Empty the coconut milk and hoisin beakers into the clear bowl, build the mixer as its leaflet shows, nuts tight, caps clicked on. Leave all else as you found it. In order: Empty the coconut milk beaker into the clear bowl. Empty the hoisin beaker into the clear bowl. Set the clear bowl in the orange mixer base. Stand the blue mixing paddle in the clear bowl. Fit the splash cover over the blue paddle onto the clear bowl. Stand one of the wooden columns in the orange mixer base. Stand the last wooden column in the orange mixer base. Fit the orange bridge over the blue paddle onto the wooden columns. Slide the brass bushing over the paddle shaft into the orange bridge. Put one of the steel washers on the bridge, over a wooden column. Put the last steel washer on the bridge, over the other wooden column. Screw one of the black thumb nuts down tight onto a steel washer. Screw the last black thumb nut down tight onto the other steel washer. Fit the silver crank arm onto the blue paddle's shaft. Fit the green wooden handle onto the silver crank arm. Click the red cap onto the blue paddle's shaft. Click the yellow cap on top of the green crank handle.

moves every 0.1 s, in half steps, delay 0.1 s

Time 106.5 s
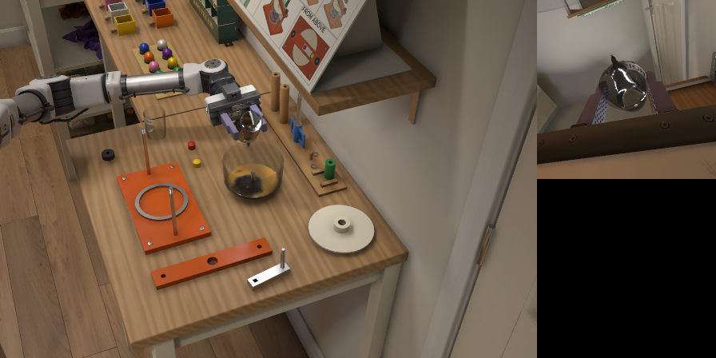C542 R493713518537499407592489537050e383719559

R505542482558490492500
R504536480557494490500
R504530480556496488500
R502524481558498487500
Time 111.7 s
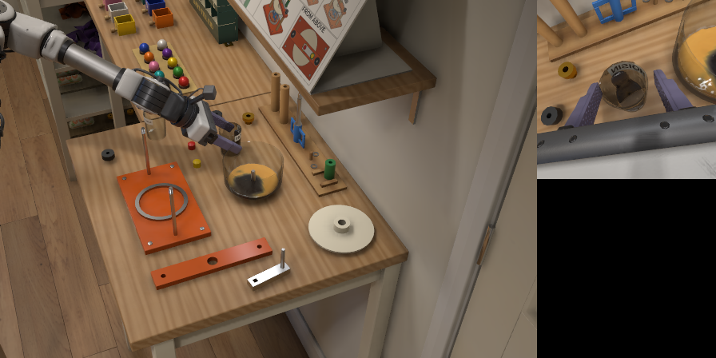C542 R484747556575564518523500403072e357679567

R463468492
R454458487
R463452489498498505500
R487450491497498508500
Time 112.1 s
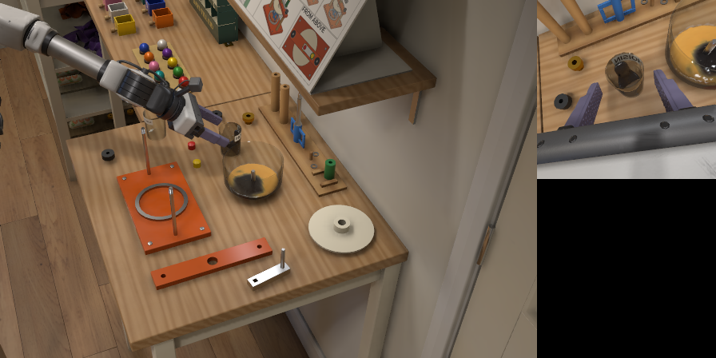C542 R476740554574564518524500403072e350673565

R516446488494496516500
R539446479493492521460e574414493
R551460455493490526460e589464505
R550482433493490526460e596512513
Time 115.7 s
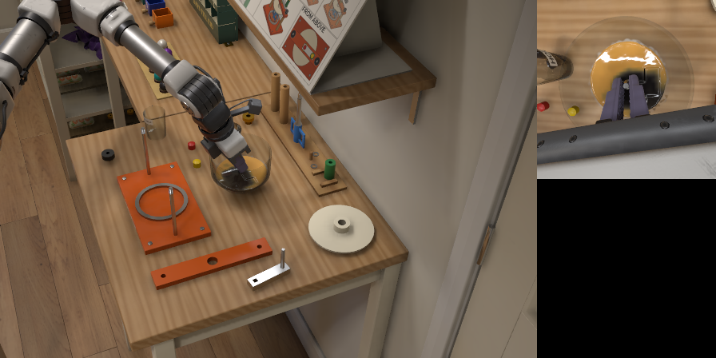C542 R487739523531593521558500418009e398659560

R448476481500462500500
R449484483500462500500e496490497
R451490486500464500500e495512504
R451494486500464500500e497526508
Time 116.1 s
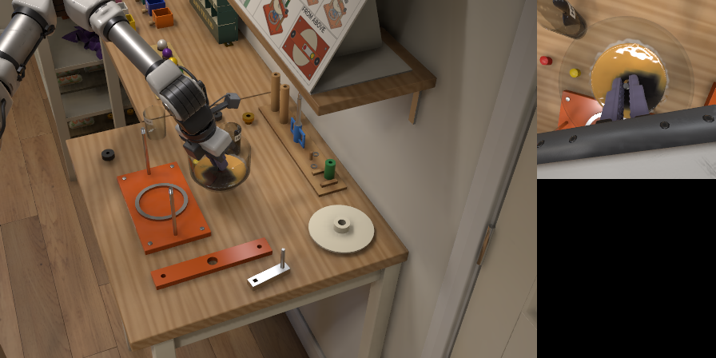C542 R476735520524593529577500437009e396654559

R452498488500462500500e499520507
R451500486500462500500
R451502486501464502500
R450504484501464502500
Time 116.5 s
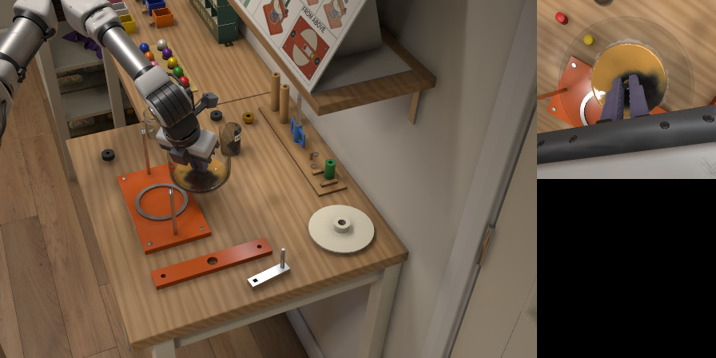C542 R465735517515593534592500460009e396658561

R448506485500462500500
R448506485500462500500
R450506484500466500500
R455506482500468500500
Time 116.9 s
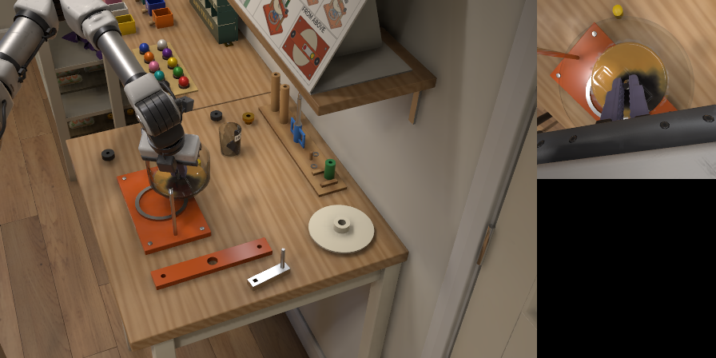C542 R455736514505593537599500486009e397657560

R462504485500472500500
R471504490500478500500
R481506494500488500500
R491506495500494500500
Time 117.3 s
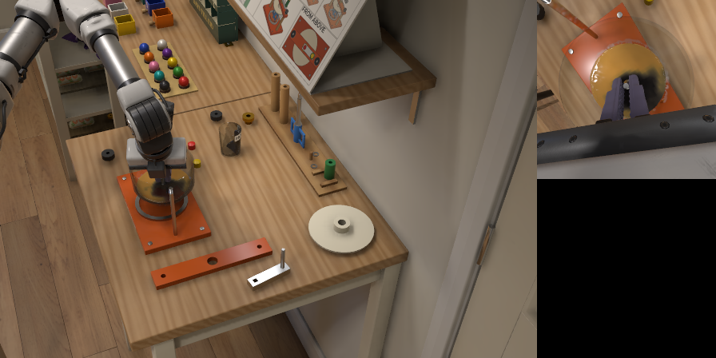C542 R447737512499593537600500505009e397657560

R496504497
hold
hold
hold
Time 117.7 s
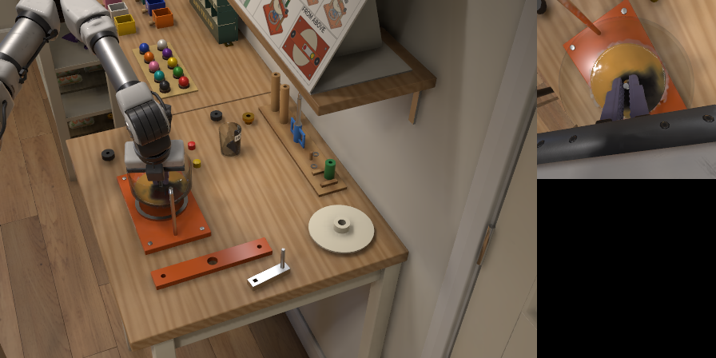C542 R446738511498593537600500506009e397658560

hold
hold
hold
hold
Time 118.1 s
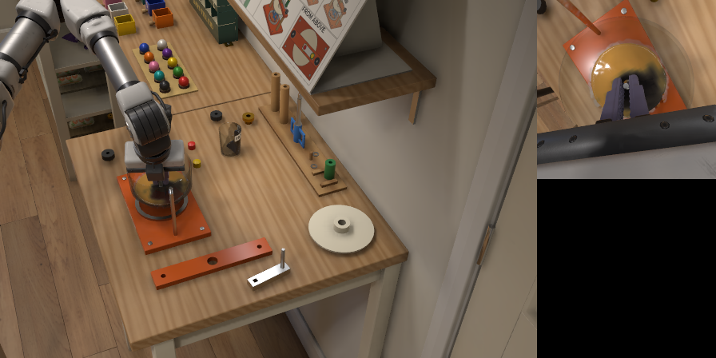C542 R446738511498593537600500506009e397658560

hold
hold
hold
hold
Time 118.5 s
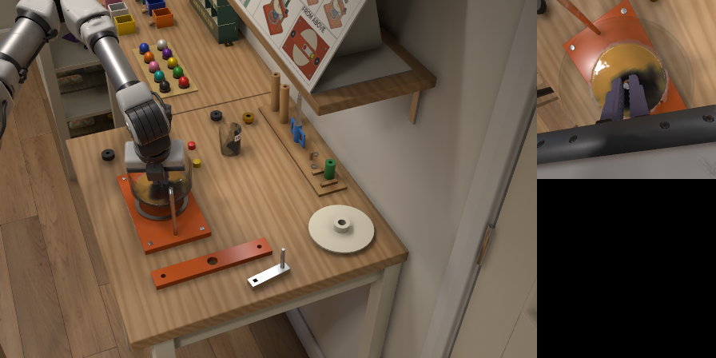C542 R446738511498593537600500506009e397658560

R499504498
R498508496
R496510495499500503500
R496508495
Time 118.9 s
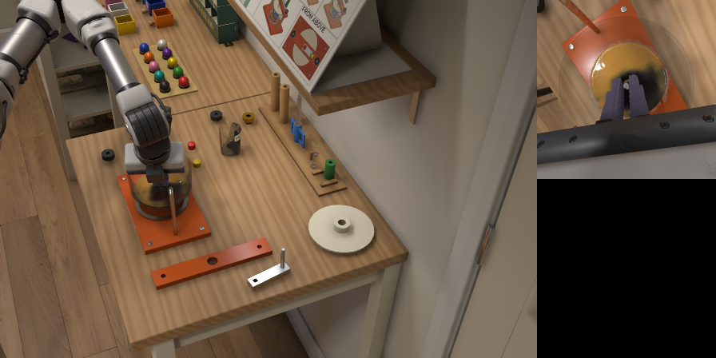C542 R446740511498593537600500506009e398658560

R498506496
R499506498
R500506500
R500508500
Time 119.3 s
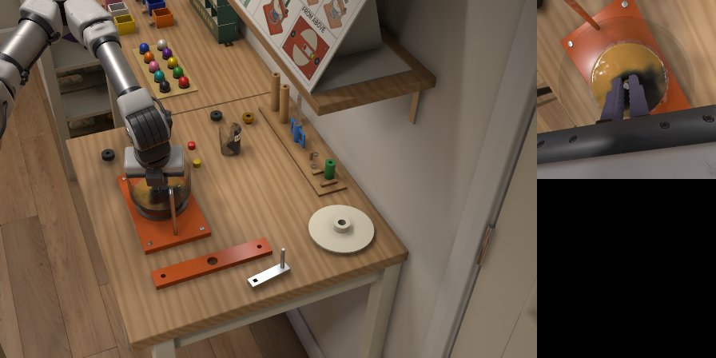C542 R446741510497593537600501506009e399659560

R500508500
R500508500
R500506500
R500504500
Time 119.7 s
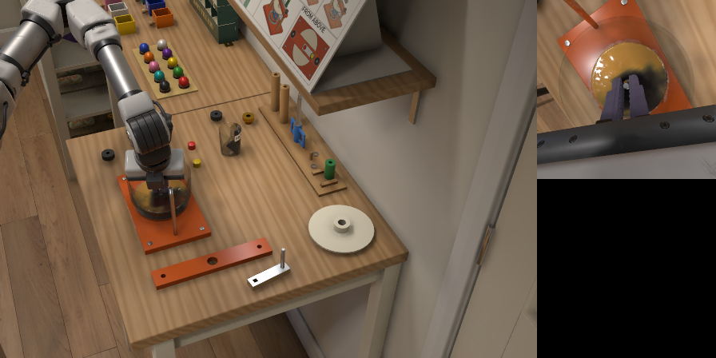C542 R446743510497593537600501506009e400660560

R500502500
hold
R500500500500500500500
hold
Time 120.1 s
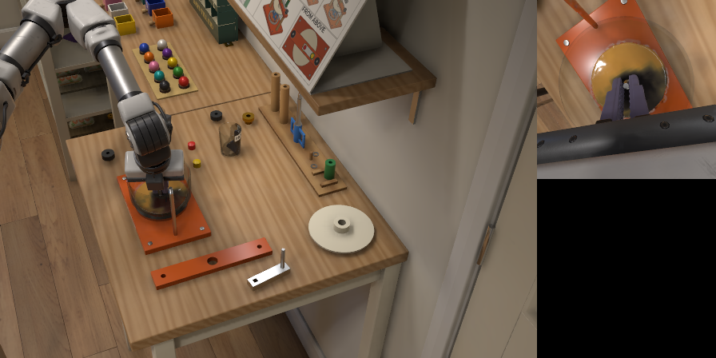C542 R446744510497593537600500506009e400661560

hold
R500502500500500500521
hold
hold
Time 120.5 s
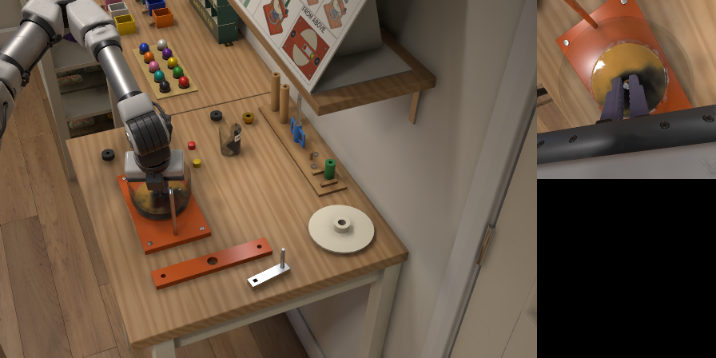C542 R446744510498593537600500506009e400661560

hold
hold
hold
hold
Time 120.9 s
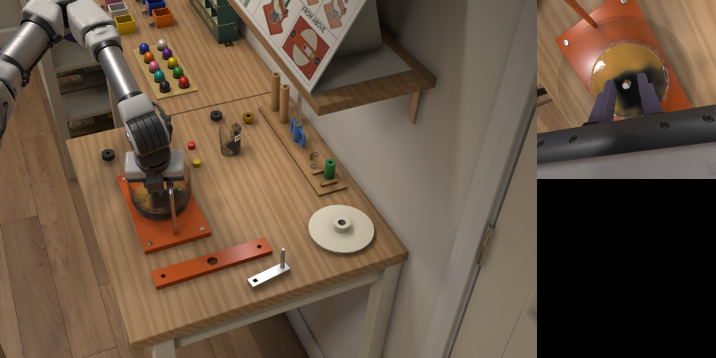C542 R446744510497593537600500506030e400661560

hold
R500488500
R500472500
R500448500
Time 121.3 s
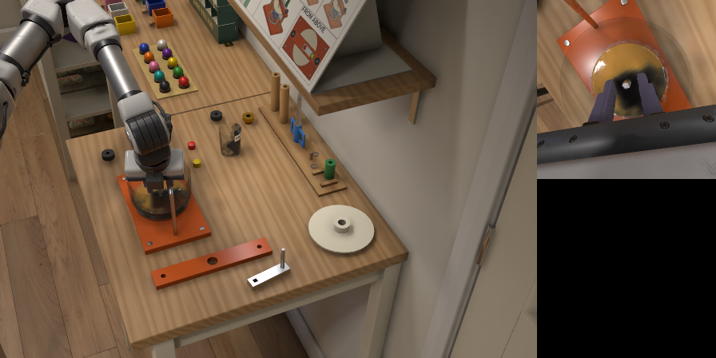C542 R446742510497593537600500506030e400660560

R500434500e480470496
R500438500e479476499
R504454503
R519476515501504502500
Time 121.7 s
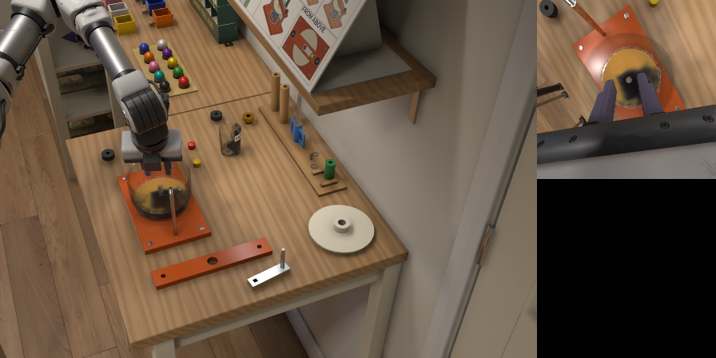C542 R446730511498593537600500506030e396655560

R537492531503510501500
R560500549504516500500
R575502561506520499500
R585502570509522500500
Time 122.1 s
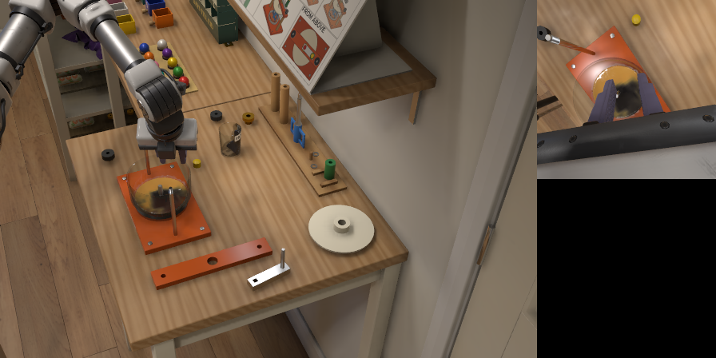C542 R455728518500592539600501498030e395654560

R589502572510522497500
R590500574510524497500
R589500572510528497500
R589498572513536496500
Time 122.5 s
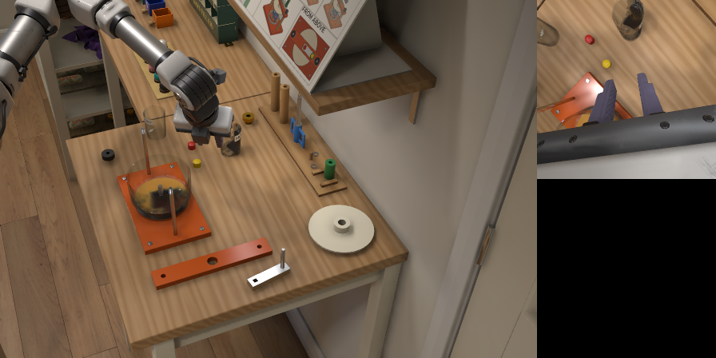C542 R474729533508589544598501481030e398655559

R589496572516544492500
R591490571516548492500
R592488571516546492500
R595486567513542491500
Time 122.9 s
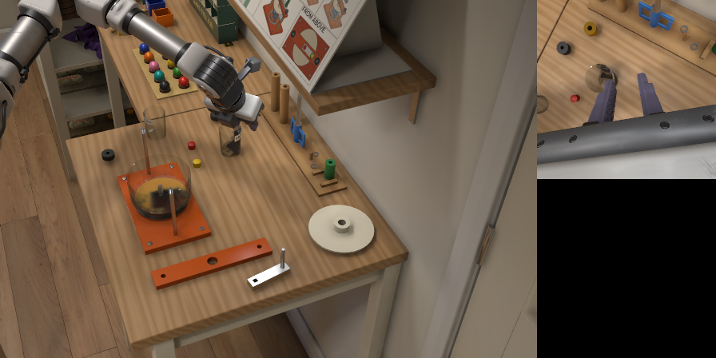C542 R493728548526584548588501452030e400656559

R594486561511536490500
R585484550507530492500
R569486542507526492500
R548492530505518493500
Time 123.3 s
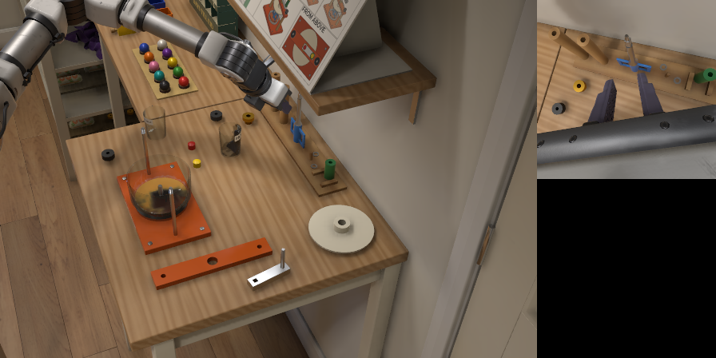C542 R512725559541579546574500433030e402658559

R528496517503510496500
R514498506
hold
hold
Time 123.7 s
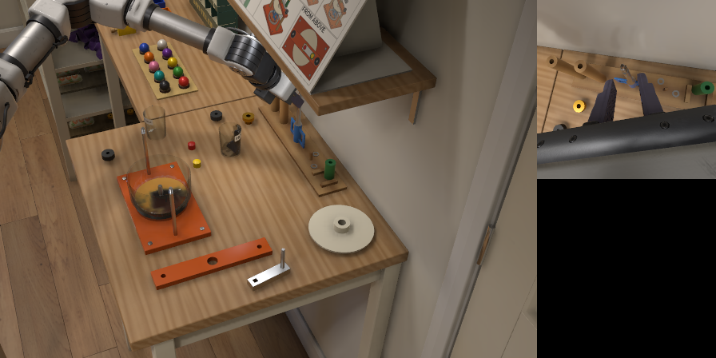C542 R517724563546577544569500428030e404660558

hold
R500500500500502500500
R501502502
R504508505
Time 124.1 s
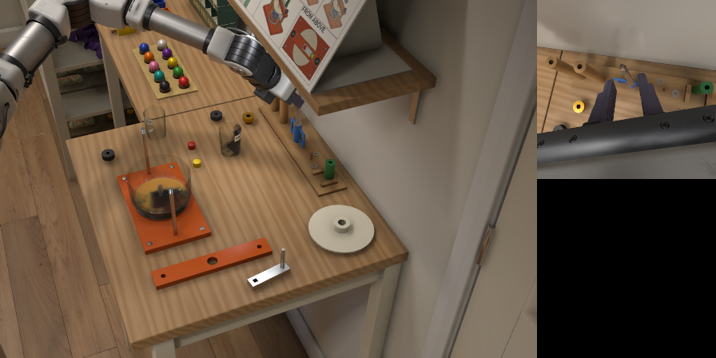C542 R517724563546577544569500427030e404660558

R509518509
R516528514
R519534522
R517530516
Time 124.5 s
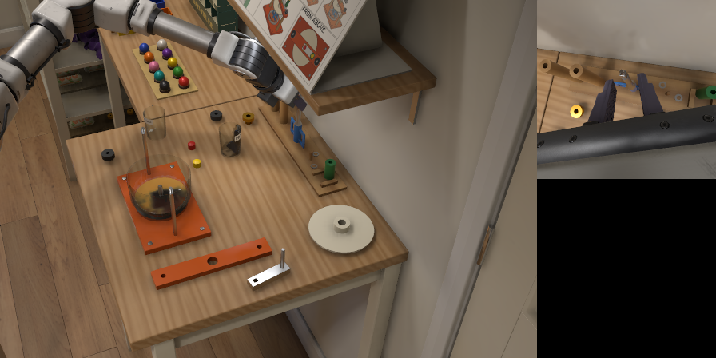C542 R519728565546577544569500427030e406662558

R512520512
hold
R501502502
R500500500
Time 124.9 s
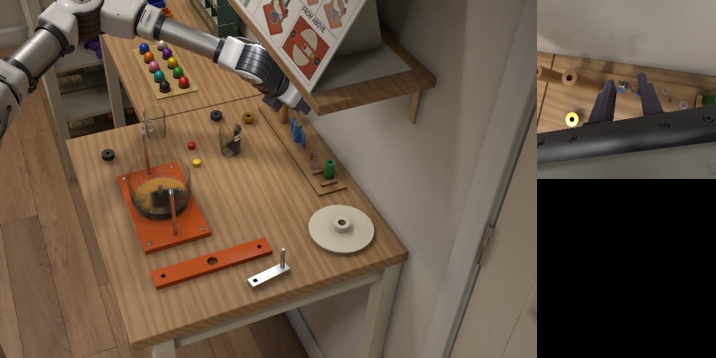C542 R522732567546577544569500427030e408666558

R500500500500500500470
hold
R502502499
hold
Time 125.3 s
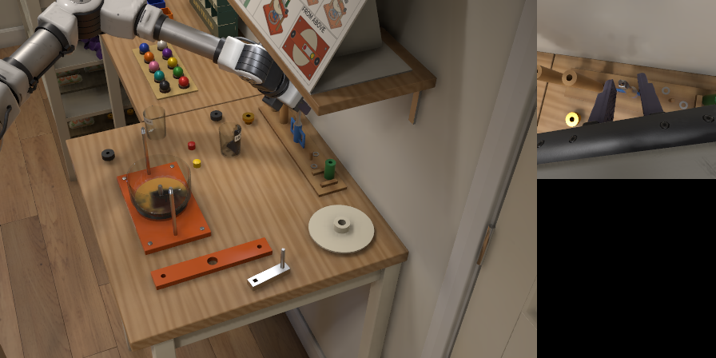C542 R522732567546577544569500427025e408666558

hold
hold
hold
hold
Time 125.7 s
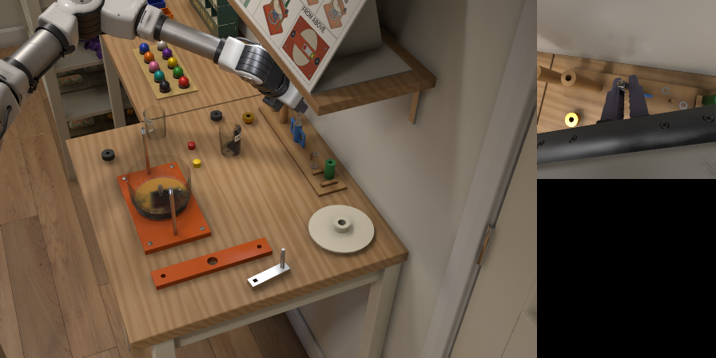C542 R522732567546577544569500427008e408666558

R500488500e496502502
R498474501
R498462501
R494456501
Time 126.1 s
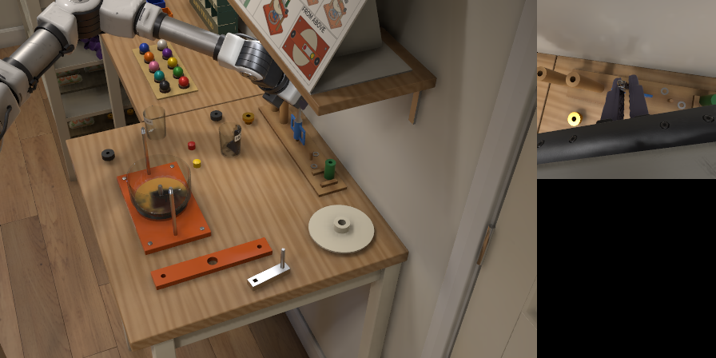C542 R522729567546577544569500427008e408666558

R477470502
R456486506
R429498506
R412496503
